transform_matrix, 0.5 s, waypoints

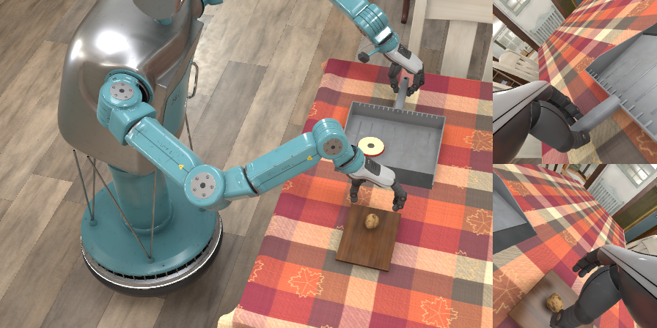R 745 -246 91, 2 0 -100, 100 8 2, 78, tips 15 0 124, 21 93 125, 4 93 126. L 750 186 55, 2 0 -100, -100 0 -2, 17, tips 15 -27 125, 21 -58 126, 4 -59 126. Camera 838 -1346 1368, -23 65 -73, 96 29 -5
right matrix: -0.085 0.996 0.017 0.745 0.996 0.085 0.001 -0.246 0.000 0.017 -1.000 0.091; gripper: 0.078; thumb: 0.015 0.000 0.124; index: 0.021 0.093 0.125; middle: 0.004 0.093 0.126
left matrix: -0.001 -1.000 0.018 0.750 -1.000 0.001 -0.001 0.186 0.001 -0.018 -1.000 0.055; gripper: 0.017; thumb: 0.015 -0.027 0.125; index: 0.021 -0.058 0.126; middle: 0.004 -0.059 0.126

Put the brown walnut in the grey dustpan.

right matrix: -0.088 0.996 0.017 0.746 0.996 0.088 0.000 -0.250 -0.001 0.017 -1.000 0.091; thumb: 0.015 0.001 0.124
left matrix: -0.001 -1.000 0.017 0.750 -1.000 0.001 0.000 0.186 0.000 -0.017 -1.000 0.055; gripper: 0.002; thumb: 0.016 -0.042 0.121; index: 0.020 -0.049 0.122; middle: 0.004 -0.053 0.123
